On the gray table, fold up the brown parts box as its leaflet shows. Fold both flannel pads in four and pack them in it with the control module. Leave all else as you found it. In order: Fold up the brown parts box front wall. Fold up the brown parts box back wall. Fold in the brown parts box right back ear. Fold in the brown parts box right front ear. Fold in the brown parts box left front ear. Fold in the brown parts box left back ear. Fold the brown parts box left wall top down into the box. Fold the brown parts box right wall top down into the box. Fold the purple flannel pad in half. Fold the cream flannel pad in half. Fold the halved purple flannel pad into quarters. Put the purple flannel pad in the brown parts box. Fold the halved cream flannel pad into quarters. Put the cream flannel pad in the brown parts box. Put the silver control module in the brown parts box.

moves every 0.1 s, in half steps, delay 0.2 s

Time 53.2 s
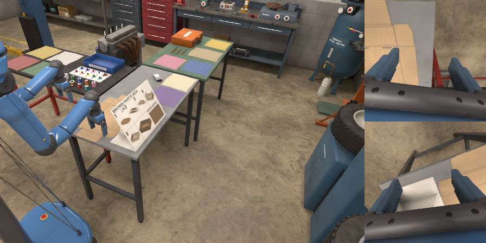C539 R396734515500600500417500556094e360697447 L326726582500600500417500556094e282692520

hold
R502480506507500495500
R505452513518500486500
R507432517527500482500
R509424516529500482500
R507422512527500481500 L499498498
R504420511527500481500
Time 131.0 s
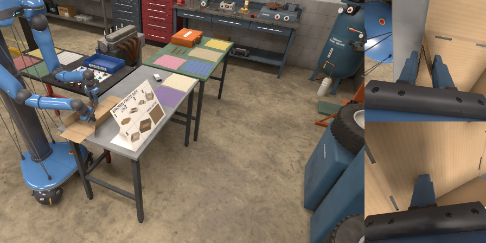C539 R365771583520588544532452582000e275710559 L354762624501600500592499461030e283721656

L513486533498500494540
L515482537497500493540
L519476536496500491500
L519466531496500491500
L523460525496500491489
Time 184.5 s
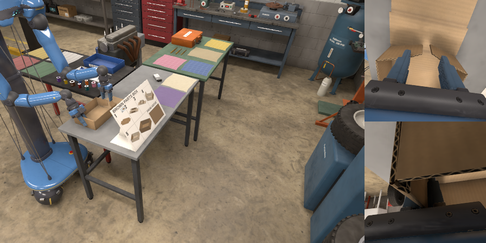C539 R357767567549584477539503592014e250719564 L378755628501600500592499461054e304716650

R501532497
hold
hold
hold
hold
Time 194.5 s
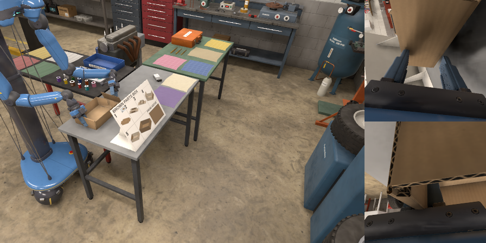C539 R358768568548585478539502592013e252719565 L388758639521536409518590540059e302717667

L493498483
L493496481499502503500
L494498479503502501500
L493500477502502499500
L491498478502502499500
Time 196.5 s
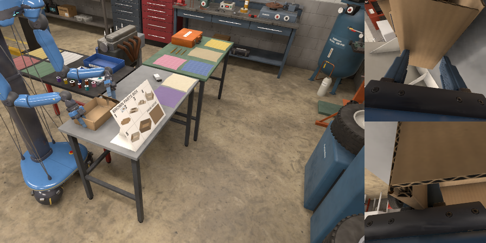C539 R357768566548585478539501592014e250719564 L386755633527551419524578557059e292719662

L499510496473504513507
L504514509478504511500
L511512522490504506504
R504516505 L519504536503500501500
R503516503495500498500 L524494549511500496504
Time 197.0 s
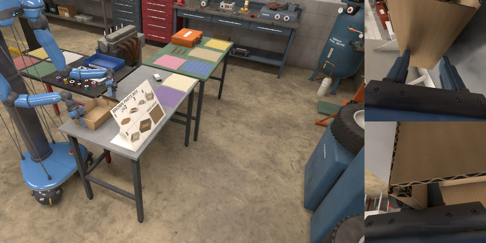C539 R357768566548585477539502592014e250719564 L386756635523543413521585548054e297718664

R503514503497500497500 L526494554519500493500
R503514503499502496500 L528496558522500491500
L527500556524500490495
L525498550524502490496
L510492524522512489500
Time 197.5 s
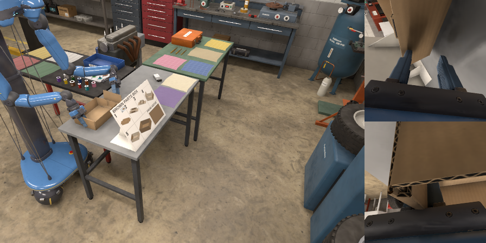C539 R357768567548585478539502592014e251719564 L391756648524551418525579556049e303716668

L497484499519522488500
L491482484519528488500
L491482482517530489504
L491480484517530489500
L491480484517530489500
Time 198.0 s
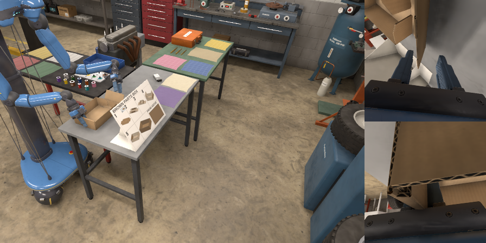C539 R357768567548585478539501592014e251719564 L393752653520565426542562566045e306715669

L491482484517528489500
L491480484517528489500
L494480485517530489500
L494482485517530489503
L493494488515528490500
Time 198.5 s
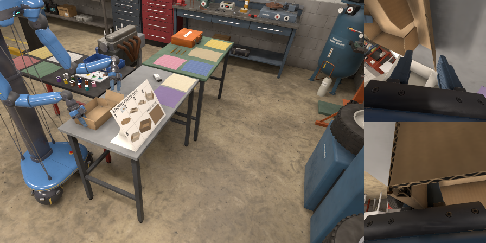C539 R357768567548585478539501592014e251719564 L389747648508575434566545560048e309715667

L494506490515526490504
L494508490515526490500
L494508490515528490500
L494510490517528489500
L496510489517526489500
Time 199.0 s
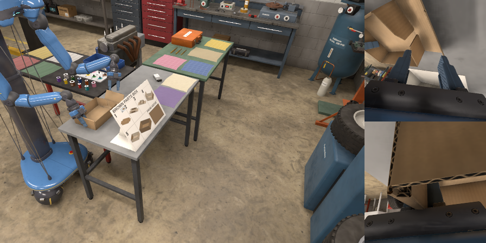C539 R357768567548585478539501592014e251719564 L387745645500584445585529545052e310714664

L494508490515526490500
L494508491515528490503
L496508491517528489500
L496508491517526489504
L496508491515526490500
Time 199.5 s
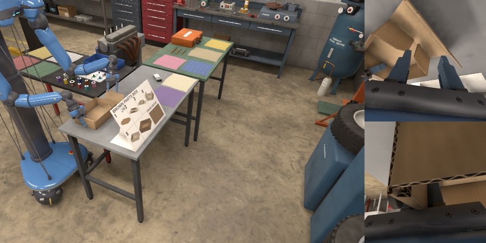C539 R357768567548585478539501592014e251719564 L385747642497591459596513524052e310715661

L496508491515526490503
L496508491515526490500
L496508489515528490500
L498508490517528489500
L498508490517526489500
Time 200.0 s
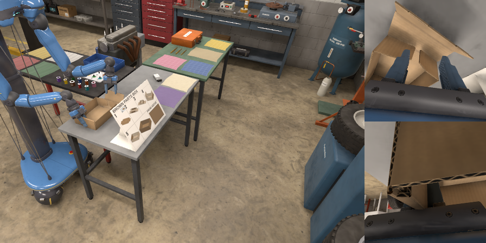C539 R357768567548585478539501592014e251719564 L383749640499596473600502502057e308715657

L498508490515526490503
L498508490515528490500
L496508491515526490500
L498506490515524490500
L500504494508516493500
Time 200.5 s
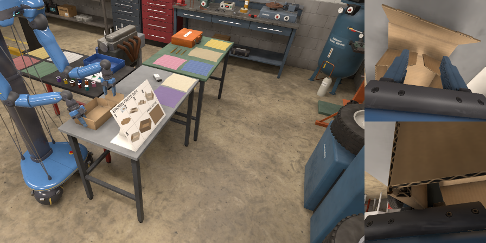C539 R357768567548585478539501592014e251719564 L382750637504599488597493475060e304717654

L502502499
L503502501500500500500
hold
L502504499501500502504
L501516497501500504500
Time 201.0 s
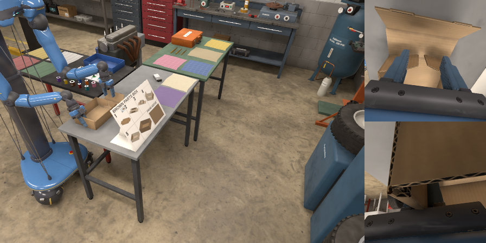C539 R357768567548585478539501592014e251719564 L381751635510599495591489461060e301717653

L500530496503500507508
L500536496504498509500
L502536495504498509512
L500536496503500507500
L499534492503500507507
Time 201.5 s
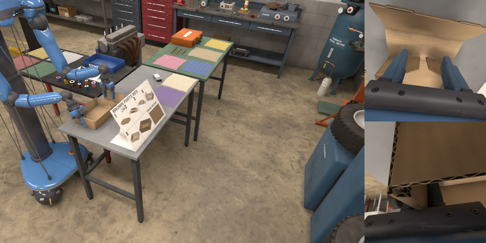C539 R357768567548585478539501592014e251719564 L381756634505600498592494461068e302717653

L494528481
L491520471501500502506
L487516468
L488514466500500500505
L488512466
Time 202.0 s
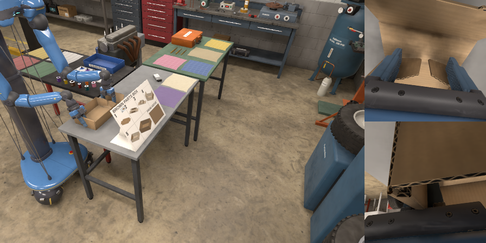C539 R357768567548585478539501592014e251719564 L379765630500600500592500461085e303717651

L487510468500500500504
L487508468
L489508468
L489506468
L490504470
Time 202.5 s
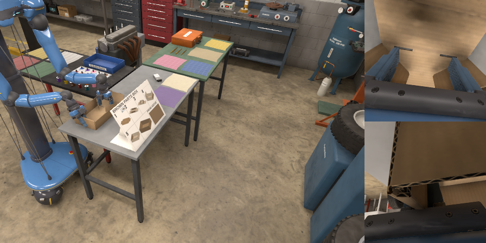C539 R357768567548585478539501592014e251719564 L375767621500600500592500461094e301717649

L487502468
L489502468
L490502470
L491500473498500501493
L500496494
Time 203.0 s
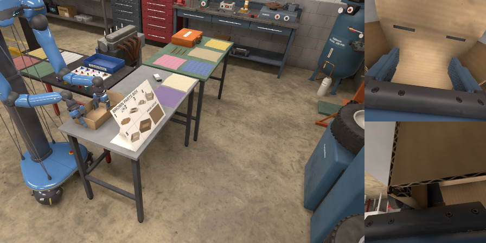C539 R357768567548585478539501592014e251719564 L372768613500600500592500461094e300717647

L509492516
L512490525500500500504
L513488527500500500493
L515484531
L516482535499500498493
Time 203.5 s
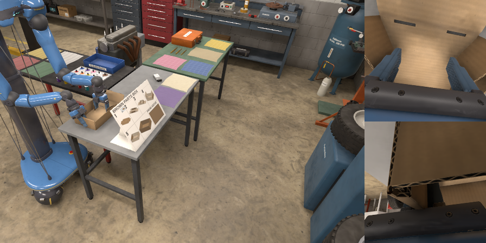C539 R357768567548585478539501592014e251719564 L371766612500600500592500461086e300717647

L518480534499500496504
L516480535498500494493
L515478531498500494500
L514478529498500494500
L516476528498500494500
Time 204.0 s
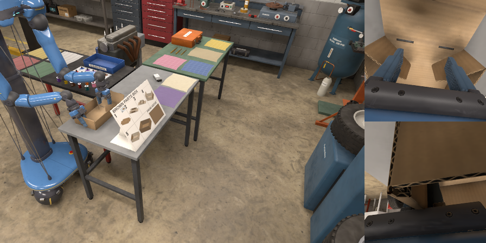C539 R357768567548585478539501592014e251719564 L375761621503600498592496461080e300717650

L516476528498498494493
L515474526496496495500
L512474525491492495493
L513476527490488496500
L512478525490490496493
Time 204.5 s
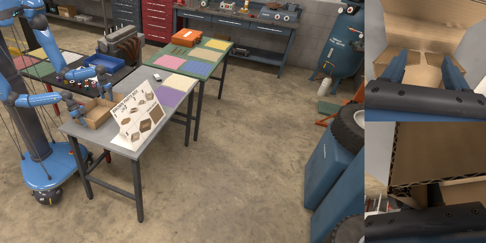C539 R357768567548585478539501592014e251719564 L378754629508600495592490463065e300718652

L510486513495494498500
L504498505498498501493
L503502501500500500500
L502502499500500500496
L503500501498498501500
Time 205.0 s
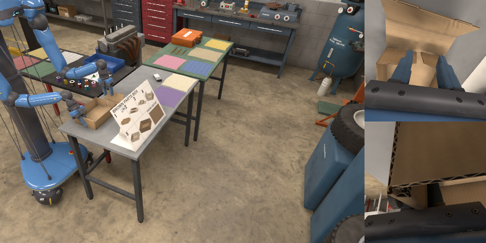C539 R357768567548585478539501592014e251719564 L380749634512599489594485470044e300718654

L507500508494488507500
L511500517487478512500
L513498521484474513500
L513498521482474514500
L512498519482474514500
